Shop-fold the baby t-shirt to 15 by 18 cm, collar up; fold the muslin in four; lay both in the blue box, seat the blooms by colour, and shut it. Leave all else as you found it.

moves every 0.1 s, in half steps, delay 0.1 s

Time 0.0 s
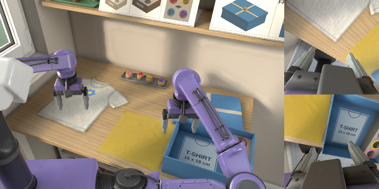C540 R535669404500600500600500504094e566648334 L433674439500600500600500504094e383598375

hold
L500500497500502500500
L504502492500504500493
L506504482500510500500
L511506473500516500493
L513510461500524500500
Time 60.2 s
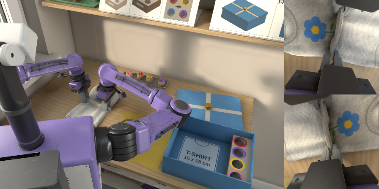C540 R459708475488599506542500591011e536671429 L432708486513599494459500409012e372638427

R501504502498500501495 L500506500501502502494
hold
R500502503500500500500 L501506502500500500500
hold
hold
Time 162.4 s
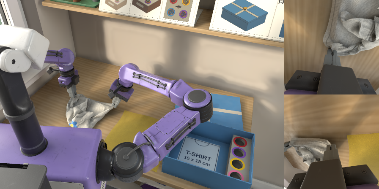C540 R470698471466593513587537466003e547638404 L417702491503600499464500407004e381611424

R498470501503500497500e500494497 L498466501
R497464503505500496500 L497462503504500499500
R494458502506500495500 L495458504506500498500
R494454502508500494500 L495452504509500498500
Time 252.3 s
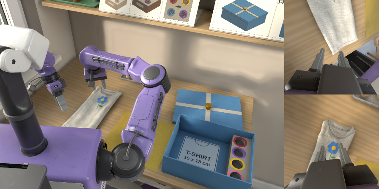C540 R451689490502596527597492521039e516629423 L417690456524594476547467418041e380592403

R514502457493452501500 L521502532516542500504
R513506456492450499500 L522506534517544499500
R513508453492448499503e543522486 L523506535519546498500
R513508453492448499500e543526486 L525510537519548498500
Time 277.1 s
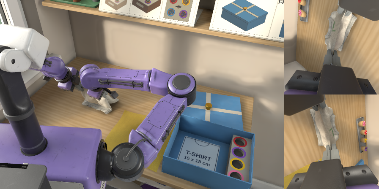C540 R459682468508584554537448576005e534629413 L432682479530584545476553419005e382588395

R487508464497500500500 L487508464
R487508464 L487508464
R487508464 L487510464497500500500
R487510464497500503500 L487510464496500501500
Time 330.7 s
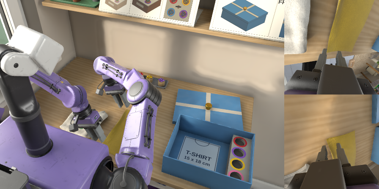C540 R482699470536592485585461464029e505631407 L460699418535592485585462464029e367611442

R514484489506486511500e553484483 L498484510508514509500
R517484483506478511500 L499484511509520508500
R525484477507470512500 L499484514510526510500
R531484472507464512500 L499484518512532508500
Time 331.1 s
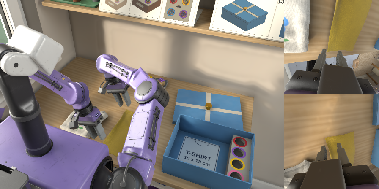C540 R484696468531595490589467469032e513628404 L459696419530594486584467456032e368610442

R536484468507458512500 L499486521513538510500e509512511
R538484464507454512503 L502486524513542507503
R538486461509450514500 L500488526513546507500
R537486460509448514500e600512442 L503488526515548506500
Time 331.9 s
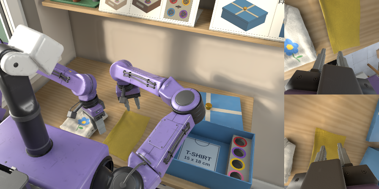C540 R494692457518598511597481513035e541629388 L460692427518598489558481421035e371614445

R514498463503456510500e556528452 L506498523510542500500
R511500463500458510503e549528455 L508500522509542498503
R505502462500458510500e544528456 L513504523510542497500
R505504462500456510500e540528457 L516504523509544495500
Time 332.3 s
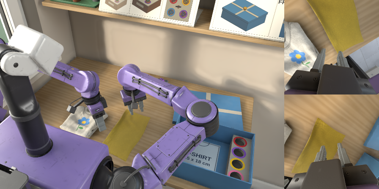C540 R496692452509598516593486535038e549633381 L461692430516598491539485409038e372617447

R504506461499454511500e538534459 L522506524509546495500
R504508458499454511500 L525508524509548495500
R504508458498452510500 L527508524509548495500
R503510456498452510500 L530510524511548494500
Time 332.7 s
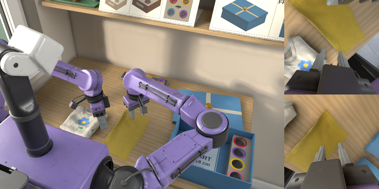C540 R497693447501599517584490553038e553637376 L463693433516598491519488403038e373620449

R502510458498452510500 L530510524509548492500e521534516
R503512459498454510500 L532510523509548492500e521536516
R501510460498456510500 L532510523508546494500e521536516
R503512462498458510500 L530512522509544495500e521532514
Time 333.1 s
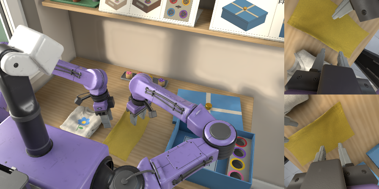C540 R497694440491599515567495574038e558642368 L468694437518598492491493401038e377625452

R502510465498462510500 L529510520508540494500
R502510468496466508500 L525510518506536495500
R501508473498470507500 L523508515506530495500
R501506476498474504500 L519508513505526496500
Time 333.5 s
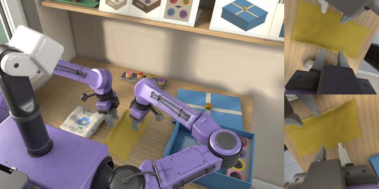C540 R498696434484598511551498586038e561645364 L473696440518598491470497405038e380629454

R501506482498480504500 L516506510505520496500
R500504487 L511504507503514497500
R499502493498492501500
L504500502
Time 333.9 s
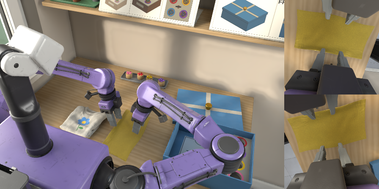C540 R498697432481598509542500591038e561646362 L475697442519598491461500408038e382631454

R500500497500498500500
hold
hold
R500500500
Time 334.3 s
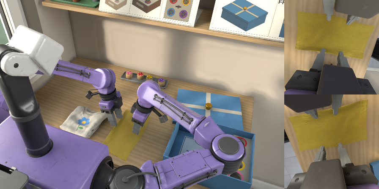C540 R498697431481598508541500591038e561646362 L475697442519598492459500409038e382631454

hold
R500506500 L502506499
R500512500500502500500 L503512497501502502500
R499522498499502498500 L506524495
R499530498499504498500e501514502 L509532495501504502500
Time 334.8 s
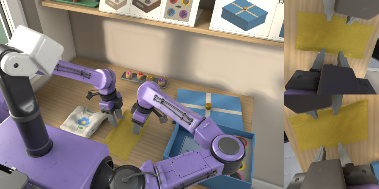C540 R498698431481598508541500591038e561647362 L476698441519598492459500409038e383631454

R499536498e499522506 L511538494501504502500
R499538498499504498500e501520502 L512540496500504503500e522522505
R499534498 L509536495e517520505
R500530497 L506530498e511518504
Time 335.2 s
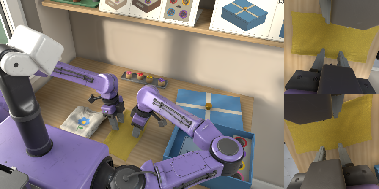C540 R498703431482598508543500590038e561650363 L477704441517598492457500410038e386634455

R499526498 L500526500e501516504
R500522500 L494520502
R500520500 L493518503
R500518500 L490516503
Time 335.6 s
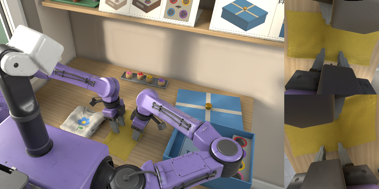C540 R498707431482598508543500590038e561651363 L477707441517598491457500410038e386636455

R500514500 L493512503
R500510500 L493510503
hold
hold
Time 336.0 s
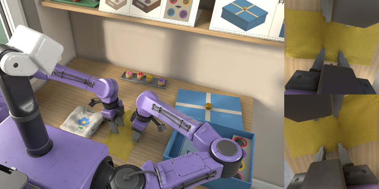C540 R498708431482598508543500590038e561651363 L476708441518598492457500410038e385636456

R500506500500500500503
R500506500500500500503
R500506500500500500503
R500506500500500500497
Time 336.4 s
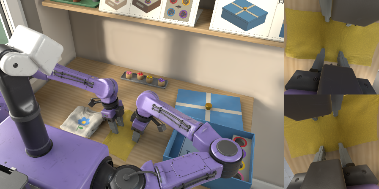C540 R498708431482598508543500590041e562651363 L476708441518598492457500410038e385637456

hold
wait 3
R500504500 L498506501
R500504500500500500497 L498504501501500502497
hold
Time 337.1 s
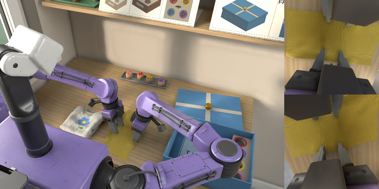C540 R498708431482598508543500590037e562651363 L476708441518598492457500410038e385636456

R501504502
hold
L497504500498500501500
R501504502502500499496 L497504500498500501495
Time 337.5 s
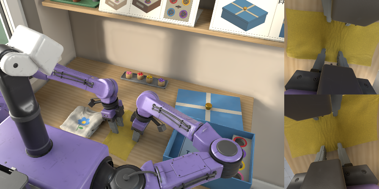C540 R497708431482598508543501590035e562651363 L476708441517598493457501410035e385636455

hold
hold
hold
R500504500500500500495 L500504500500500500496
hold
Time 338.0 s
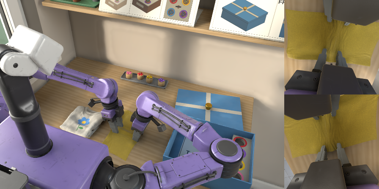C540 R498708431482598508543500590031e562651363 L476708441517598492457500410030e385636455

R500504500500500500495 L501504502500500500495
hold
R501504502
hold
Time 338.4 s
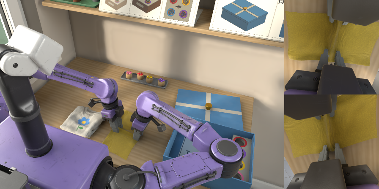C540 R497708431482598508543500590021e562651363 L476708441517598492457500410022e385636455

R501504502500500500496 L500504500500500500495
hold
R501504502500500500495 L500504500500500500496
hold
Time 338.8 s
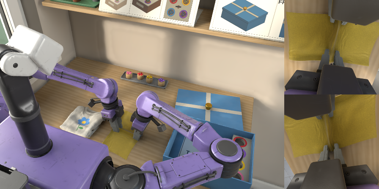C540 R497708431482598508543500590013e562651363 L476708441517598492457500410014e385636455

R501504502500500500497 L501504502500500500496
hold
R500504500500500500497 L501504502500500500497
hold
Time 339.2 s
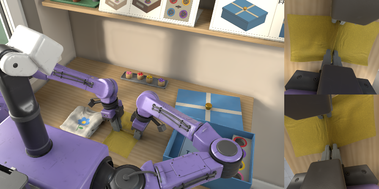C540 R498708431482598508543500590003e562651363 L476708441517598492457500410003e385636455

R500504500500500500506 L500504500500500500506
hold
hold
hold
R500504500500500500495 L500504500498500501495
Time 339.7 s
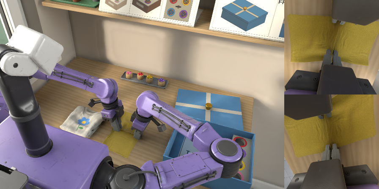C540 R498708431482598508543500590008e562651363 L476708441518598492457500410009e385636455

hold
hold
hold
hold
L500504500500500500490
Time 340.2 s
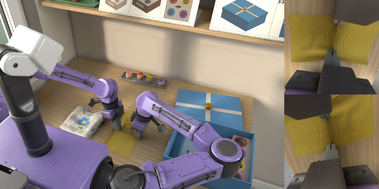C540 R498708431482598508543500590002e562651363 L476708441517598492457500410003e385636455

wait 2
R500500500 L500500500
R500496500 L500496500
R500488500 L500488500
R500478500 L500480500
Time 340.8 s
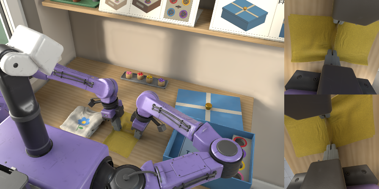C540 R498708431482598508543500590002e562651363 L476708441517598492457500410002e385636455

R500470500 L500472500
R500466500 L500468500
R500462500 L500462500e495486497
R499458498497500500500 L499458498498502501500e495486497
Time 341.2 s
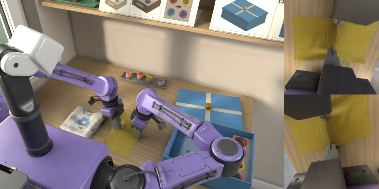C540 R498704431482598508543500590002e562649362 L476704441517598492457500410002e384634455

R499450496 L498452494e496484495
R498446494496498501500 L495446494497502503500
R497442493494498502500e497480503 L497442493494502502500
R495440491493498503500e497480503 L495440491493502503500
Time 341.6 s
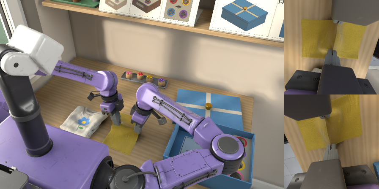C540 R497697430482598507543502590002e561645362 L476697441517598491457499410002e384631454

R495442491493498503500 L495442491491502505500
R495446491493498503500 L495444491491502505500
R495450491493498503500 L495450491491502505500
R495452491490498503500 L495452491491502505500
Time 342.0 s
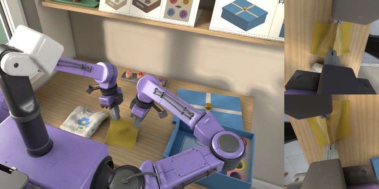C540 R497689429480598503542506591002e560642363 L475689439515598486456494410002e383627453

R495456491488498504500 L495456491491502505500
R495458491488498504500 L495458491489502506500
R495460491489498506500 L497460490489502506500
R497464490489498506500 L497464490489502506500e506494498
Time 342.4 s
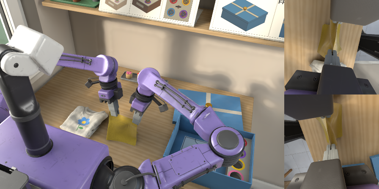C540 R496682428478598498541512590002e559639364 L474682438512598481455489411002e384624451

R497470493491498505500 L497472490491502505500
R498480494493498503500 L496478495
R497488497 L497488497
hold
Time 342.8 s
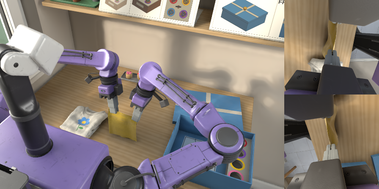C540 R495678427476597493540516590002e559637364 L474678437509597477455484412002e385624451

hold
hold
hold
hold
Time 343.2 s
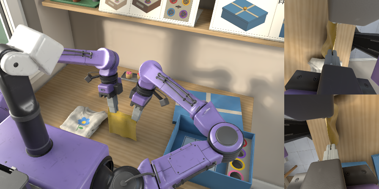C540 R495677427475597492540517590002e559636364 L474677437509597477455483412002e385624451

hold
hold
hold
hold
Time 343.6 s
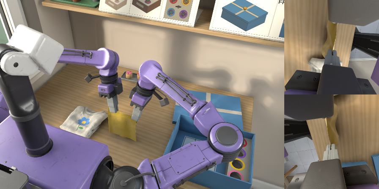C540 R495677427475597492540517590002e559636364 L474677437509597477455483412002e385624451

hold
hold
hold
hold
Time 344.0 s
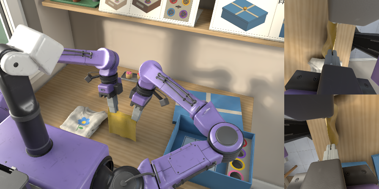C540 R495677427475597492540517590002e559636364 L474677437509597477455483412002e385624451

R499500496494498502500 L497500497494502502500
R497500493489498506500e498506507 L497498493488502504500
R493500485483496508500e498506510 L493500485482504507500
R491500479479496509500e498506510 L489500480479504509500
R487498474476494512500 L487500472476506512500
